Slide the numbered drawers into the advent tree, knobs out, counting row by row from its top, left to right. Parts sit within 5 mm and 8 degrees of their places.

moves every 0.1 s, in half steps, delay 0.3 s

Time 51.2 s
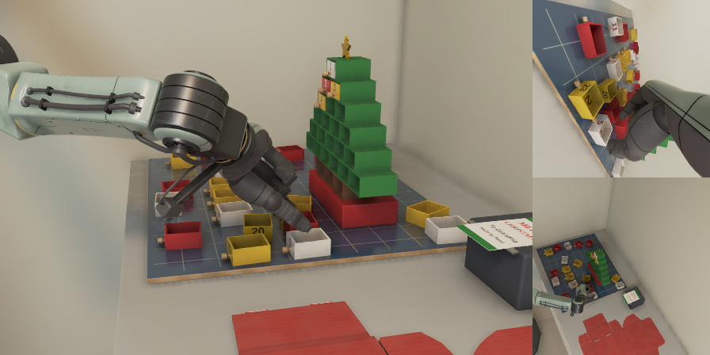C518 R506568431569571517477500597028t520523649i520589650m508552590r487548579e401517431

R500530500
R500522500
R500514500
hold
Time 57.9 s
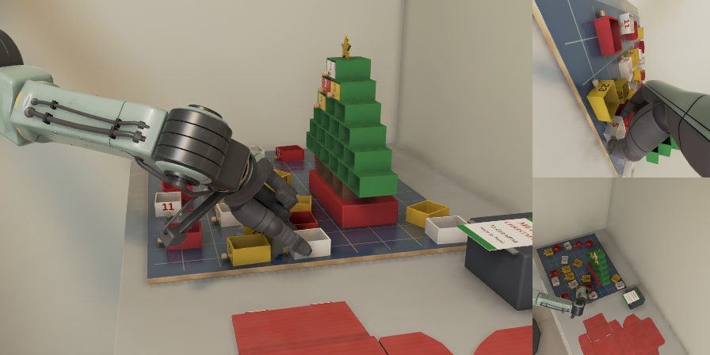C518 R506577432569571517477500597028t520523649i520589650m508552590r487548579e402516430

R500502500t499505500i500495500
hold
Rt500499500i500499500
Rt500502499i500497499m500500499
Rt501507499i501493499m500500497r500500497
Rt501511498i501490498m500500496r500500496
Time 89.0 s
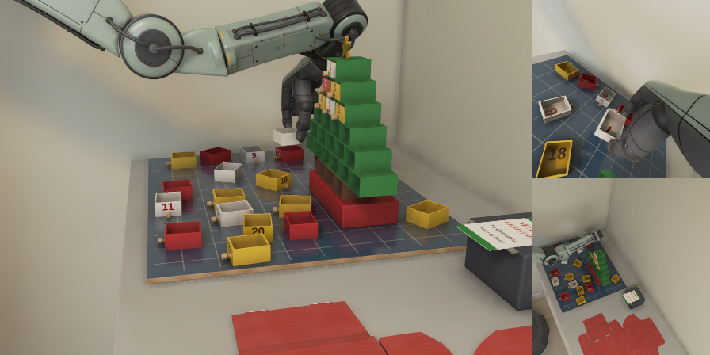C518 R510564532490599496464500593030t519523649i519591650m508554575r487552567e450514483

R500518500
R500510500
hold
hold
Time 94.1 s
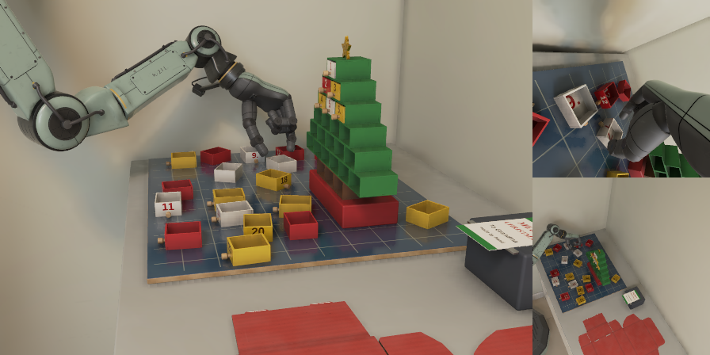C518 R502572538524587456587500549029t519523649i520589650m508552589r487549579e403546490

R500506500
hold
hold
R500500500t500502500i500498500
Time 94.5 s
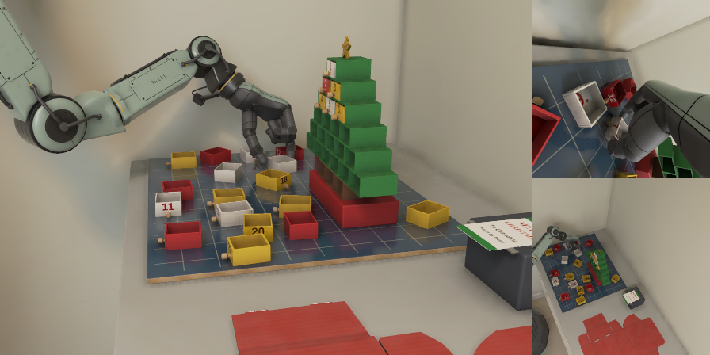C518 R502577538524586456587500549029t519523649i520589650m508552589r487549579e402546489

R500502500t500505500i500495500
hold
Rt500504500i500495500
Rt500501500i500497500
Rt500505499i500494499m500500498r500500498
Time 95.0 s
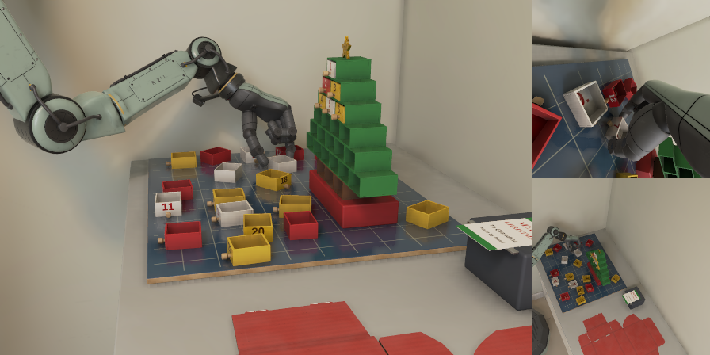C518 R502578538524587456587500549025t520525649i520587650m508552589r487549579e401546488

Rt501509498i501491498m500500496r500500496
R500496500t501510498i501490498
R500474500t501511498i502489498m500500496r500500496
R499450496500494500500m500500496r500500497
R495440472497478499500m500500496r500500497
R492442443494462496500m500500496r500501497
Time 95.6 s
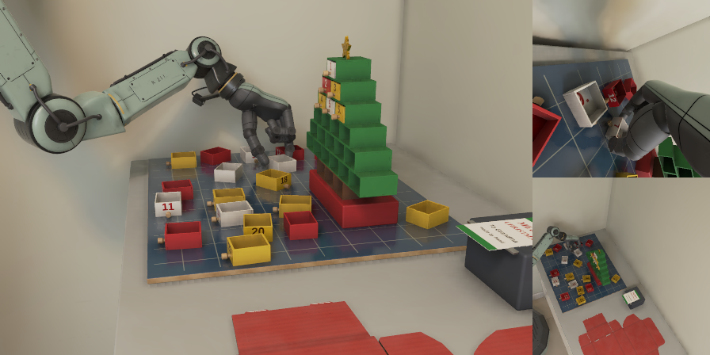C518 R502577538524586456587500549023t520527648i520585650m508552586r487549576e401546488

R491452428491452495500
R492460426491448495500m500500496r500501497
R492466426493446492500
R491470428494446491500m500501497r500501497
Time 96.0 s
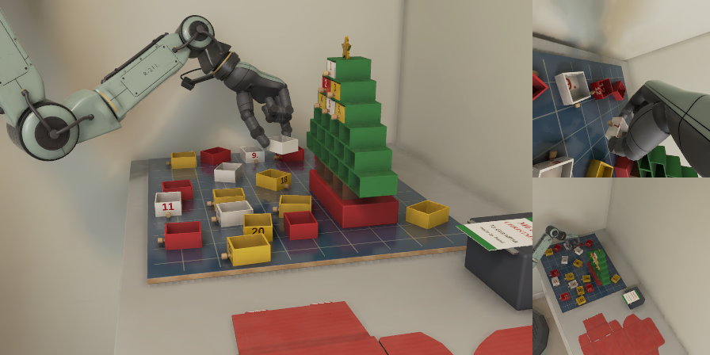C518 R501564530535585460575500566022t520527648i520585650m508552581r487549572e400548484

R491472428494446491500
R494472425496448491500
R496472424499450492500m500501499r500501499
R501472426499452492500
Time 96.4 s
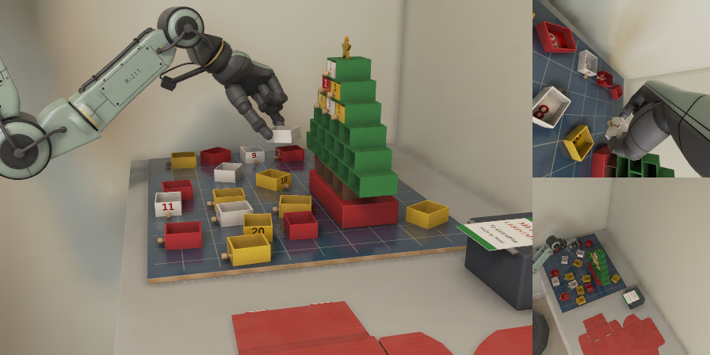C518 R500556515555580475541500591023t520527648i520585650m508553577r487550569e393552471

R510470427497456493500
R516474438498466494500
R521488466499482498500
R519498493
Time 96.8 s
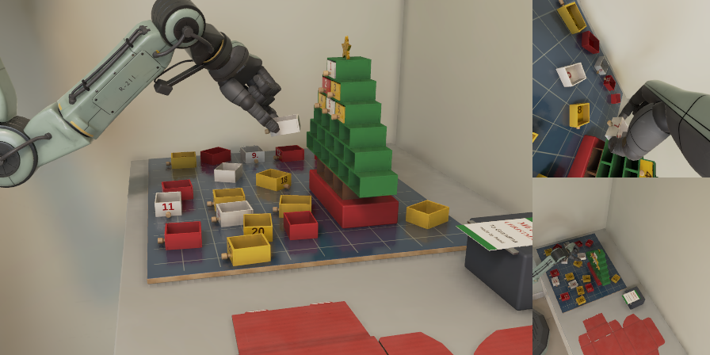C518 R500549499566575498504500600023t520527648i520585650m508554576r487552567e394553464

R510500503
hold
hold
hold
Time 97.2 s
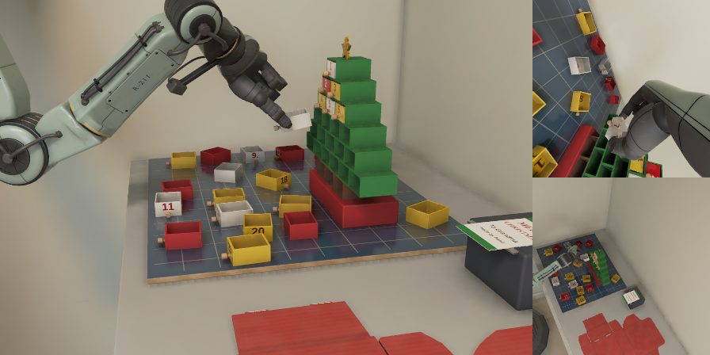C518 R503546493568573506492500600023t520527648i520585650m508554576r487552567e401551460

hold
R509498501
R518496502
R516496502
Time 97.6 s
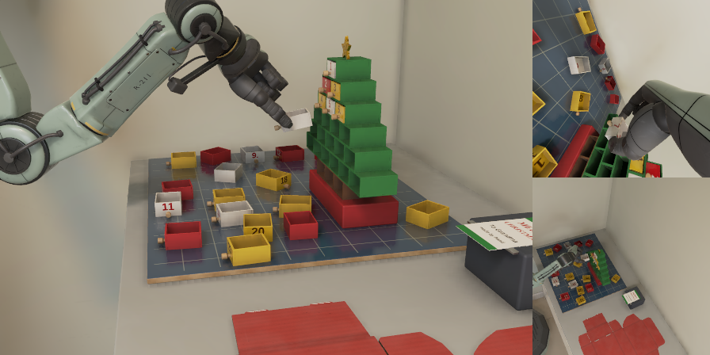C518 R504546494568573505492500600023t520527648i520585650m508554576r487552567e401551460

R510498503
R504504505
R503510507501498502500
R506506504500498504500
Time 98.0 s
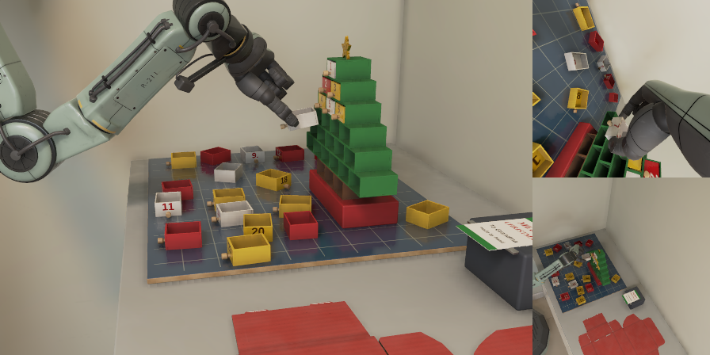C518 R507546494568574505492500600023t520527648i520585650m508554576r487552567e404550460

R512496502498498507500
R521490498498492516500
R531484496499488524500
R540486497497486525500
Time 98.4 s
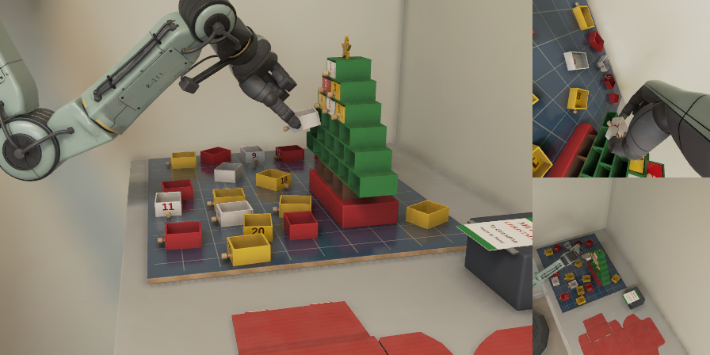C518 R508547495566575506491500600023t520527648i520585650m508554576r487552567e405549461

R539490500497488519500
R524494501497494510500
hold
hold
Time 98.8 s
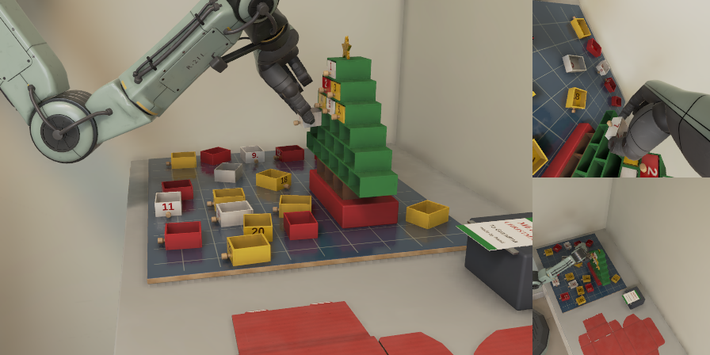C518 R513544495554584509483500599023t520527648i520584650m508554576r487552567e421542460

hold
Rt501508499i501492499
Rt500503500i500497500
Rt500499500i500501500
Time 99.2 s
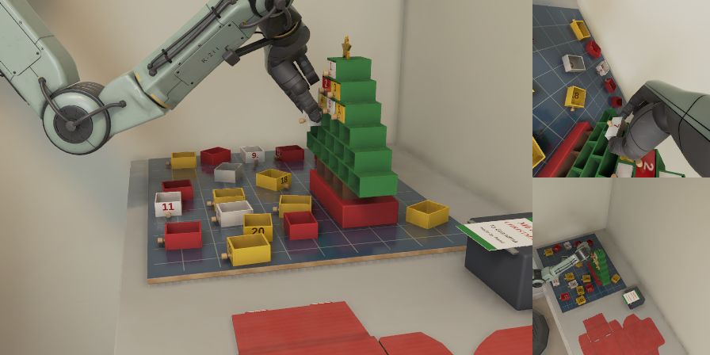C518 R516544495550586510480500598023t520527648i520584650m508554576r487552567e426539460

hold
Rt500499500i500501500
Rt500499500i500501500
Rt500497500i500503500
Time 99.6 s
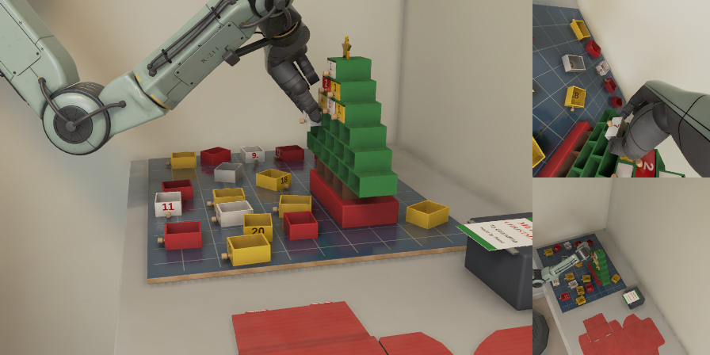C518 R516544495550586510481500598025t520525649i520586650m508554576r487552567e426539460

hold
Rt500498500m500499502r500499502
Rm500499507r500498506
R497500499m500498509r500497508
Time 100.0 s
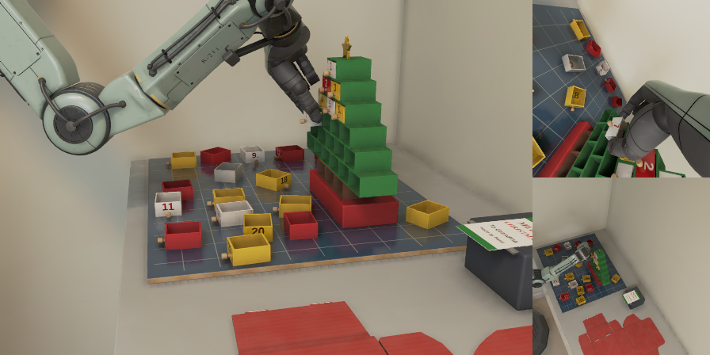C518 R516544495550586510481500598027t520524649i520587650m508554576r487552567e426539460

R481500495m500499509r500498508
R464500495501500502500m500500507r500499506
R458508508r500500504
R463514521
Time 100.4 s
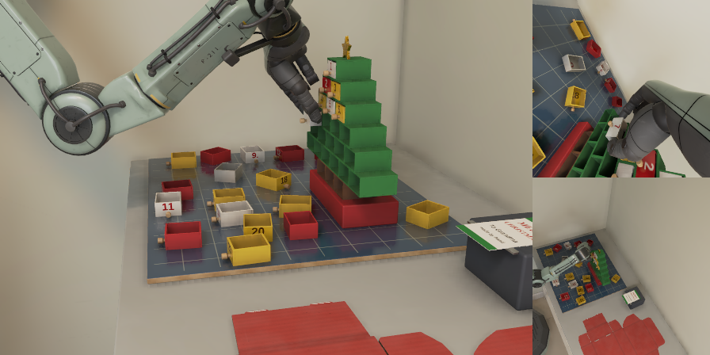C518 R515544495550586510481500598029t520522649i520589650m508552583r487549574e426539460

R476514533i499500500m500500501
R492510540r500500501
R510504526
R524500512
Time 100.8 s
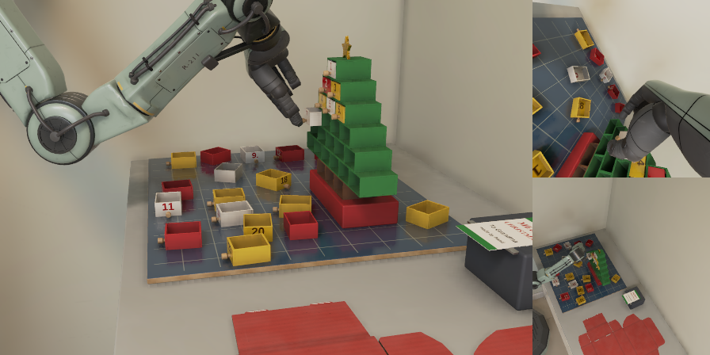C518 R507545496550586510481500598030t520522649i520589650m508552589r487548579e419543461

R523498504
R516500502
R512498502
R507498502
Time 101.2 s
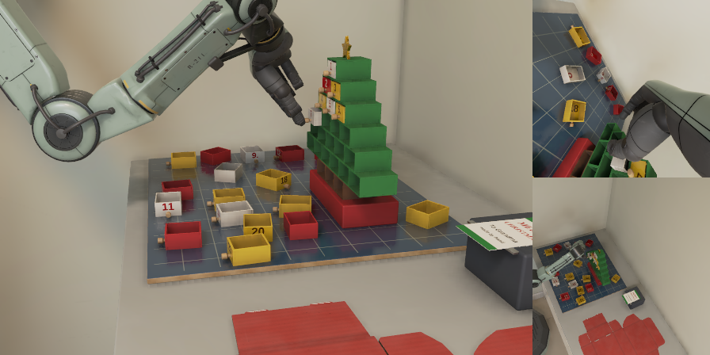C518 R510547502549586510481500598030t520522649i519590650m508552589r487548580e420543463

R504500500
hold
hold
hold
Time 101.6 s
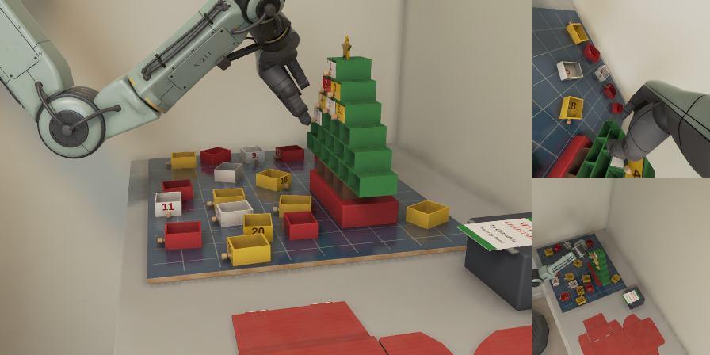C518 R512546503549586510480500598030t520522649i519590650m508552589r487548580e422541463

R480500497501502502500
R460502497501510502500
R454508508499530503500
R455514522498550507500
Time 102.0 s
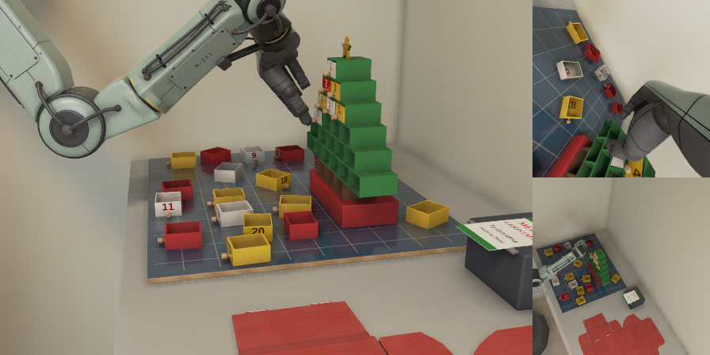C518 R512546503549586510481500598030t520522649i519590650m508552589r487548580e422541463

R459518531499560509500
R466520533501564508500
R469520531503566507500
R472518528503566507500
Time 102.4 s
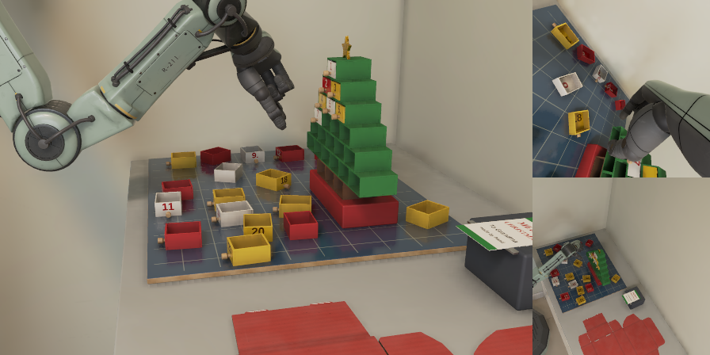C518 R503548504547588499503500600030t520522649i519590650m508552589r487548580e411547465

R474516527505564507500
R475516529504564505500
R477518529506566504500
R476518527507566506500
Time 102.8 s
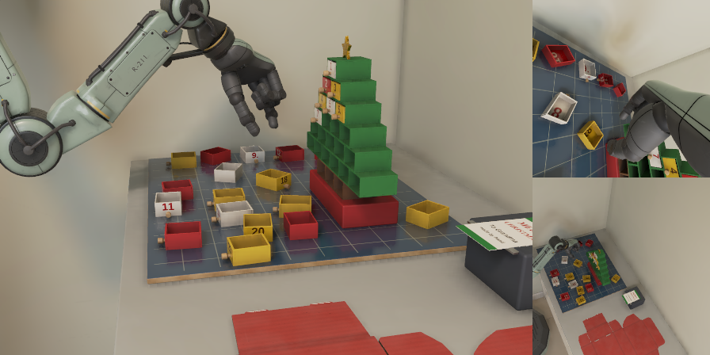C518 R494553511533592477556500583030t520522649i519590650m508552589r487548580e399551471

R475518525506564504500
R475518525507564502500
R474522526509566501500
R472524528509566501500
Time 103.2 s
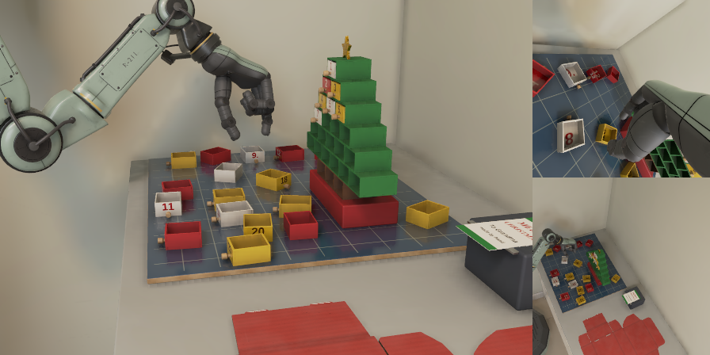C518 R488557516515594469589500545030t520522649i519590650m508552589r487548580e395551476

R474528527507560502500
R477530522506552500500
R484526513504532500500
R493520505503512501500
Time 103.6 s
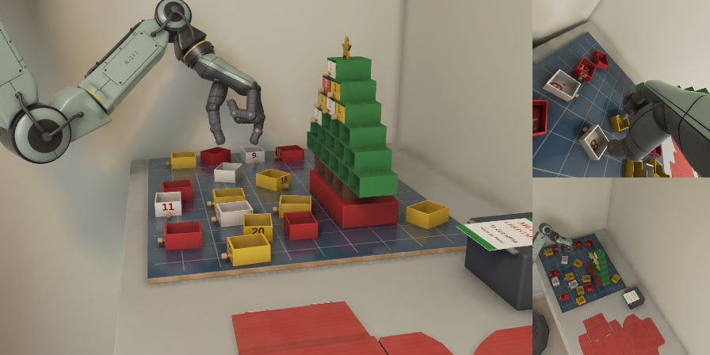C518 R481563522499596472600500496030t520522649i519590650m508552589r487548580e396549483

R500512500
R500504500500500500500
hold
R500500500
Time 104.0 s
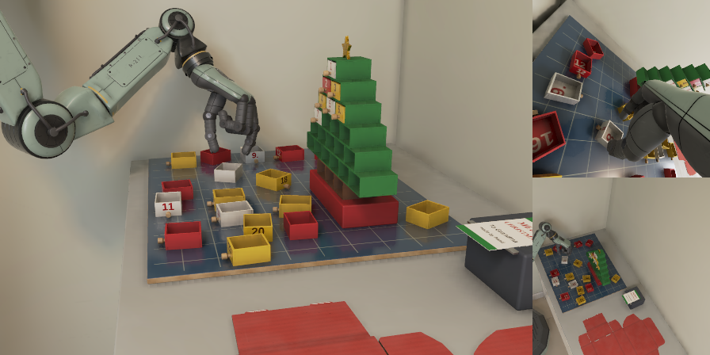C518 R478568525494597475597500476030t520522649i519590650m508552589r487548580e397548487

R500502500
R502516499
R501530497
R499534498
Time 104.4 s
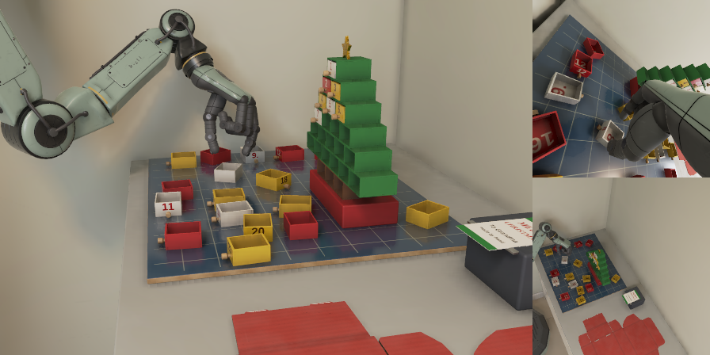C518 R478568525494597475597500476030t520522649i519590650m508552589r487548580e396548487

R500530500
R500522500
R500512500500500500500
R500506500
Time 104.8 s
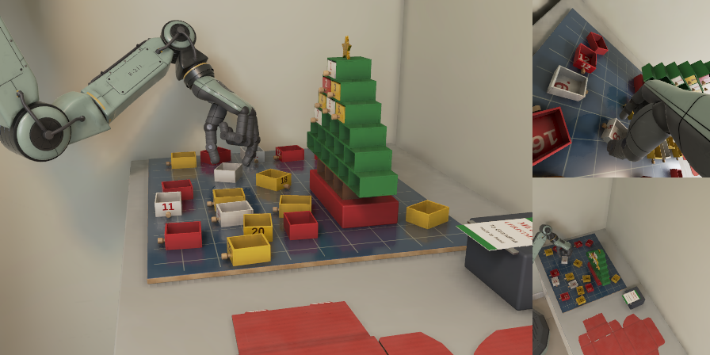C518 R478574524494597475597500476030t520522649i519590650m508552589r487548580e395549485

hold
hold
hold
R500502500t500504500i501495500
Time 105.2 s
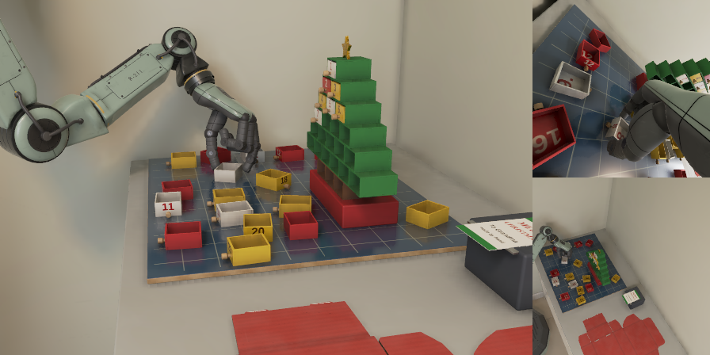C518 R478577525494597475597500476030t520522649i519590650m508552589r487548580e394550485

Rt500505500i501494500
Rt500505500i501494500
Rt499500500i500498500
Rt500503499i500495499r500500499
Rt501507499i501491498m500500497r500500497
Rt501511498i501489497m500500496r500500496
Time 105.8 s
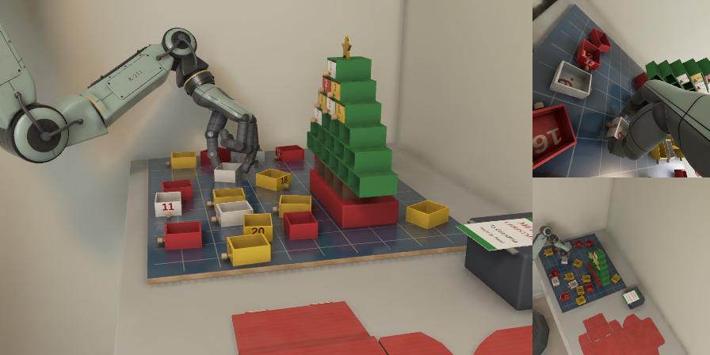C518 R478577525494597475597500476025t520525649i520586650m508552589r487548580e394550485

R500496500i501490498
R500480500t501511498m500500496r500500497
R499464498500498500500m500500496r500500497
R496456495500488500500m500500496r500500497
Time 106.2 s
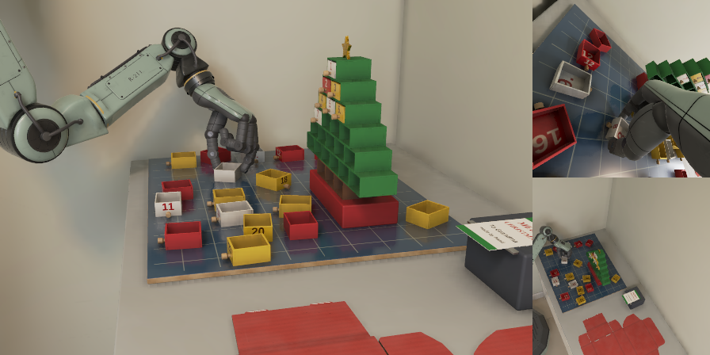C518 R478577525494597475597500476024t520525649i520584650m508552587r487548577e394550485

R491458488498476501500i501490498m500500496r500500497
R485474478498470501500m500500496r500501497
R484492472498466501500
R484510472500466500500m500501497r500501497
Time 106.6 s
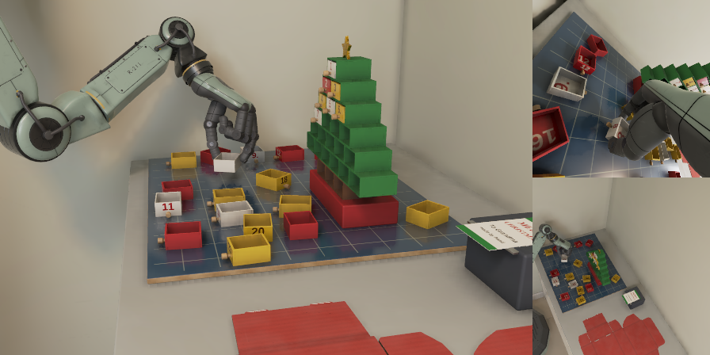C518 R478571524495597475598500480023t520526648i520584650m508552582r487549573e395549485

R487522477500468500500
R490532485500470500500
R493536494500474500500m500501499r500501498
R497532497500486500500
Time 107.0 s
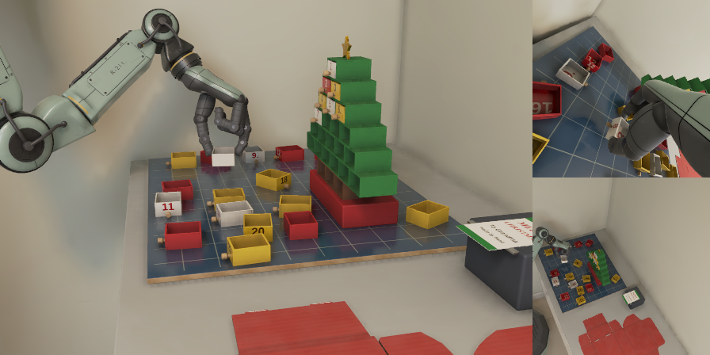C518 R475568519501596473600500505023t520526648i520584650m508553578r487550570e388552477

R499522498
R500514500
R500508500
R500504500
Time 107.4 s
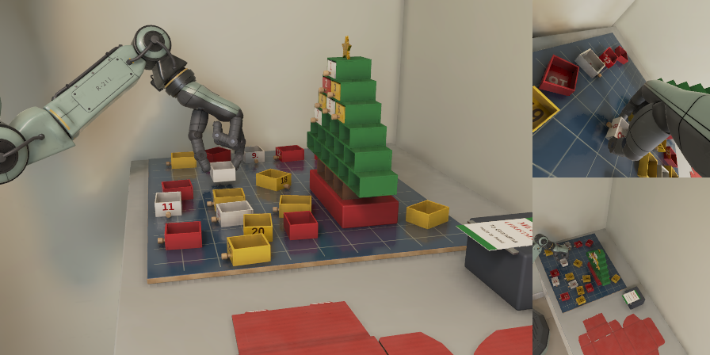C518 R474574517506596473597500523024t520526648i520584650m508554576r487550568e382554470

hold
hold
Rt500508499i501492499r500501500
Rt500503500i500497500
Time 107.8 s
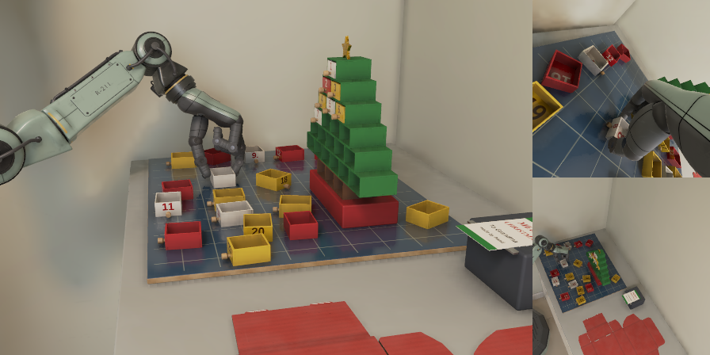C518 R474577517506596474597500523024t520526648i520584650m508554576r487551567e381555469

Rt500499500i500501500r500499500
Rr500499500
Rt500499500i500501500
Rt500499500i500501500
Rt500497500i500503500
hold
Ri500503500m500499502r500500502
Rt501500500i500502500m500499506r500499506
R500500500497500499500t500501500m500498509r500497507
R499498503488500498500m500499509r500498508
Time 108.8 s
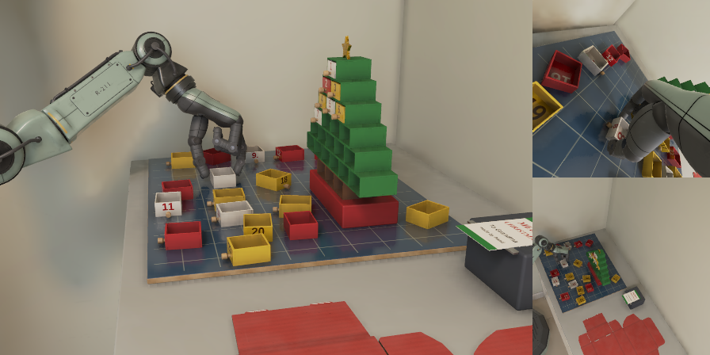C518 R474577517506596474597500523030t519522649i520588650m508554576r487550567e381555469

R498498507476500494500t499500500m499500507r500499506
R499500509461500489500m499500505r500501505
R497502510448500488500
R497504510446498489500
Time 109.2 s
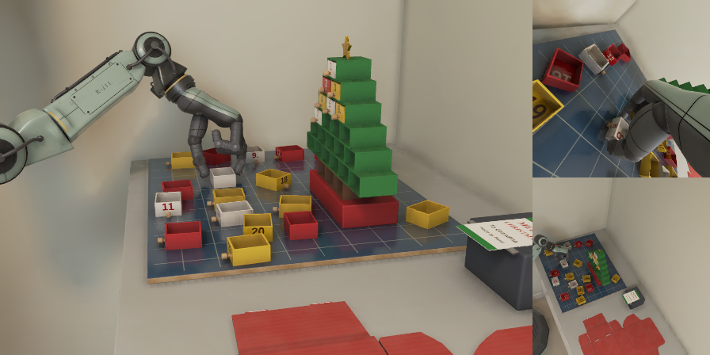C518 R474577517507594468597500523029t520522649i519590650m508552586r487548576e382554470

R497508510452498489500t501500500
R498508505465500492500
R497504503476500494500
hold
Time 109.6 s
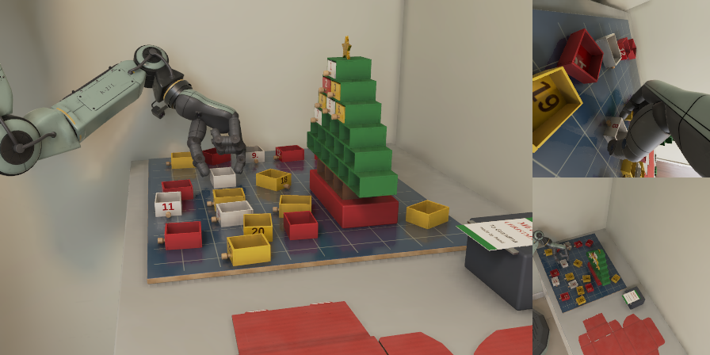C518 R473577517514578439597500523030t519522649i520590650m508552589r487549579e384553478

R500502500
hold
hold
R500502500t500501500i500498500
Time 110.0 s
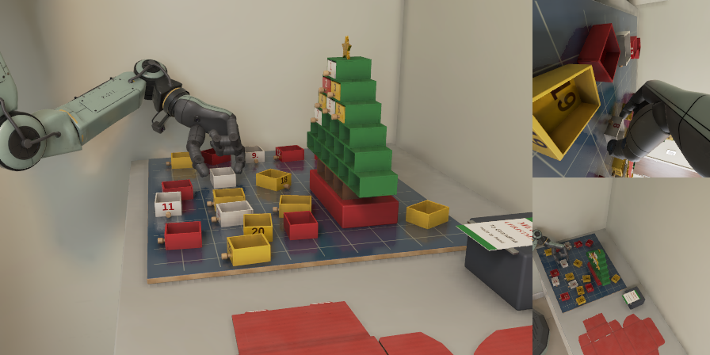C518 R473577518518564425597500524030t520522649i520590650m508552589r487549579e385552481

Rt500505500i500495500
R500502500
Ri500495500
Rt500499500i500498500
Rt500502500i500495499
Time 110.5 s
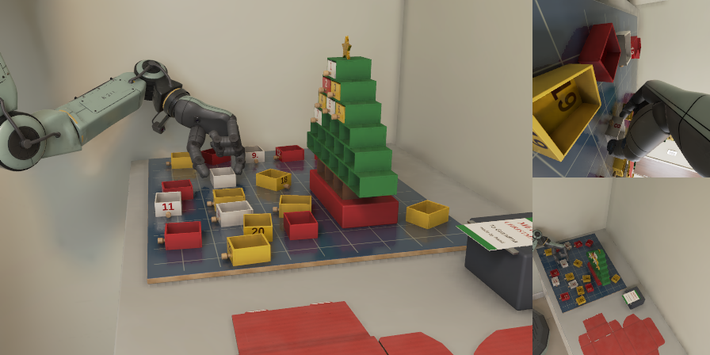C518 R473578518518564426597500524028t520523649i520589650m508552589r487549579e385552481

Rt500507499i500492498m500500497r500500497
R497496499t501511498i501490498m501500496
R486482493500498500500r500500496
R481466484498492501500t501511498i501491498m500500496r500500497
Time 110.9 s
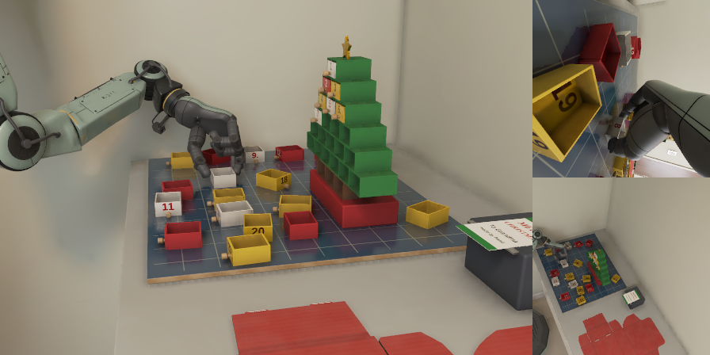C518 R473578518518564426597500524024t520525649i520586650m508552589r487549579e385552481

R498458467496474500500i501490498m500500496r500500497
R521454451495456498500m500500496r500500497
R534458444492444497500m500500496r500500497
R536464445491438495500m500500496r500501497
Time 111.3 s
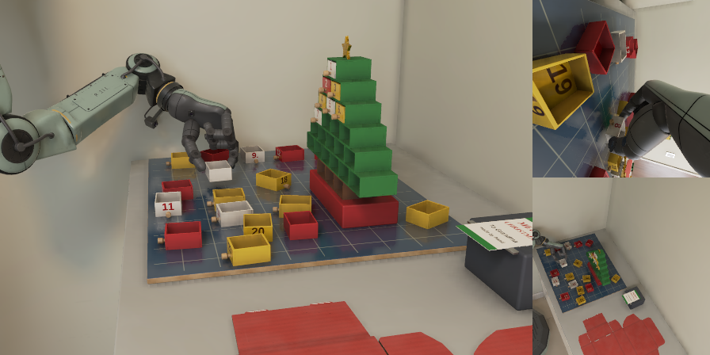C518 R471573515523564426596500530022t520527648i520585650m508552584r487549575e383553479

R531472453493444494500
R524478463496454495500m500501497r500501497
R524482467498460494500
R523484471498464494500
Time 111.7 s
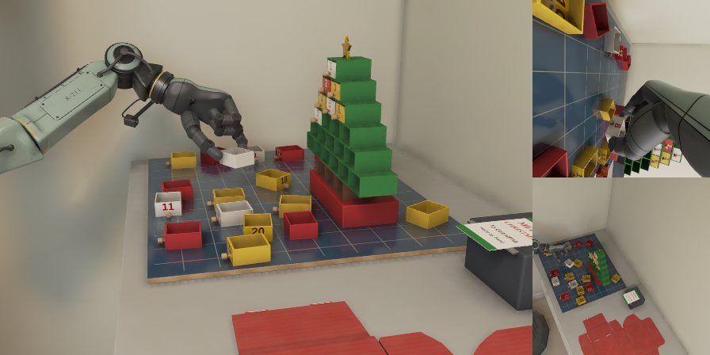C518 R480564504553559440575501566022t520527648i520585650m508552579r487549571e372556462

R519486473498466494500m500501499r499501498
R518486476498470494500
R516488476497470497500
R517488478499470496500
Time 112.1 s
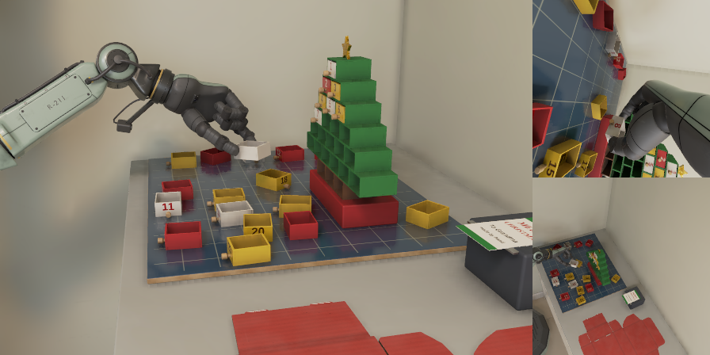C518 R485559498571556457551500586023t520527648i520585650m508553577r487550569e363555456

R519488477499472496500
R520488475499472496500
R522486474500468496500
R524484473500466496500
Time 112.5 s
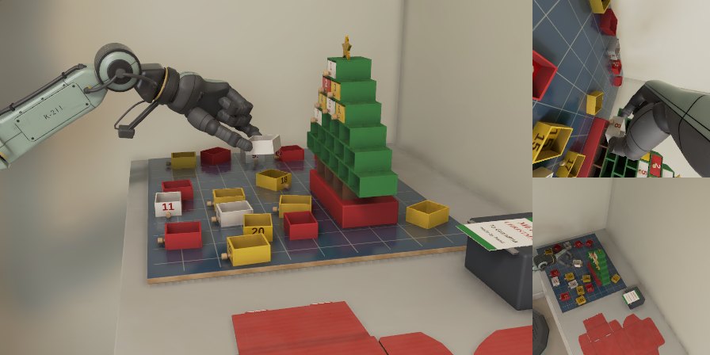C518 R490556493581553474530500595023t520527648i520585650m508554576r486551567e360555457

R526484473499466496500
R532482466499464496500
R543476457500458496500
R548472453502454495500
